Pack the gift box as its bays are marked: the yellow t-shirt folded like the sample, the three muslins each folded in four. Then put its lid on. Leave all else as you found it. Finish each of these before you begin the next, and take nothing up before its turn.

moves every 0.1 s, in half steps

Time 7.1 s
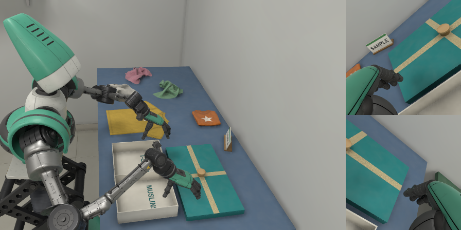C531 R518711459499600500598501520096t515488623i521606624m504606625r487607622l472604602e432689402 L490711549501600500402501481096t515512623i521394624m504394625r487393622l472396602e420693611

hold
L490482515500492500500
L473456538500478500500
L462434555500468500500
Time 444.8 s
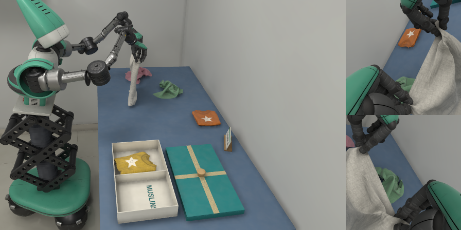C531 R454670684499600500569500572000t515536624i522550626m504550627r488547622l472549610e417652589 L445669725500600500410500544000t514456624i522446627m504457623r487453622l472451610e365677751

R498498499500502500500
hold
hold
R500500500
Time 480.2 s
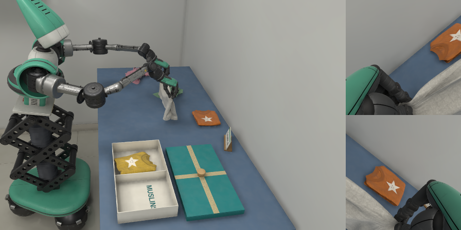C531 R506699632512599503596487525000t513537625i521550625m508553626r488547622l473549610e416670566 L495698688513599503402513484000t515459625i522447626m502452625r488453622l472450610e390667722

hold
hold
hold
hold
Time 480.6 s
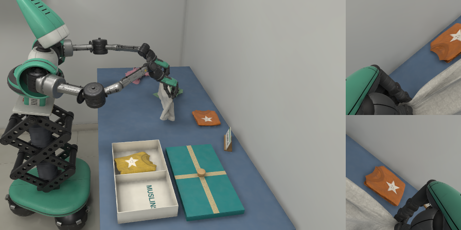C531 R506699632513599503596487525000t513537625i521550625m508553626r488547622l473549610e416670566 L495698688513599503402513484000t515459625i522447626m502452625r488453622l472450610e390667722

hold
hold
hold
hold
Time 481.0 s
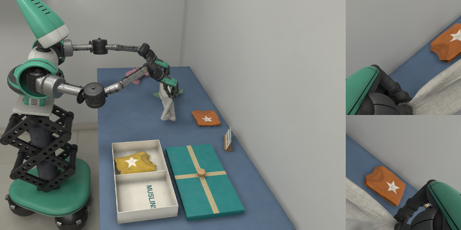C531 R506699632513599503596487525000t513537625i521550625m508553626r488547622l473549610e416670566 L495698688513599503402513484000t515459625i522447626m502452625r488453622l472450610e390667722

hold
hold
hold
L500498500
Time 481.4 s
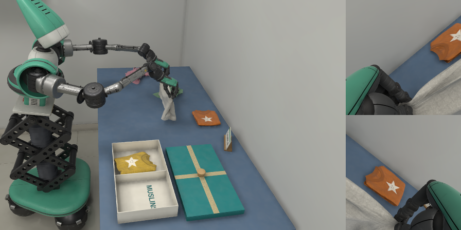C531 R506699632513599503596487525000t513537625i521550625m508553626r488547622l473549610e416670566 L495698688513599503402513484000t515459625i522447626m502452625r488453622l472450610e390667722

hold
hold
hold
hold
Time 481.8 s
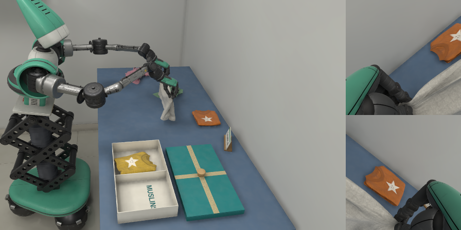C531 R506699632513599503596487525000t513537625i521550625m508553626r488547622l473549610e416670566 L495698688513599503402513484000t515459625i522447626m502452625r488453622l472450610e390667722

hold
hold
hold
hold
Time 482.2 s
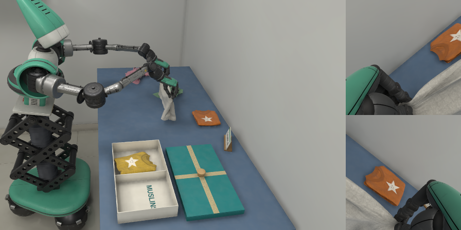C531 R506699632512599503596487525000t513537625i521550625m508553626r488547622l473549610e416670566 L495698688513599503402513484000t515459625i522447626m502452625r488453622l472450610e390667722

hold
hold
hold
hold
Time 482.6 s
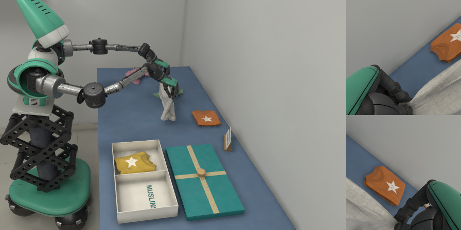C531 R506699632512599503596487525000t513537625i521550625m508553626r488547622l473549610e416670566 L495698688513599503402513484000t515459625i522447626m502452625r488453622l472450610e390667722

hold
hold
hold
hold
hold
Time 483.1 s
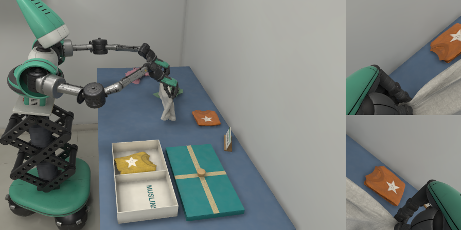C531 R506699632512599503596487525000t513537625i521550625m508553626r488547622l473549610e416670566 L495698688513599503402513484000t515459625i522447626m502452625r488453622l472450610e390667722

R502500505502500488500 L500500504501500489500
R502500508503500477500 L502500508505500478500e483506532
R502500510505500473500 L502500508506500472500
R502498513505500473500 L502498508506500472500
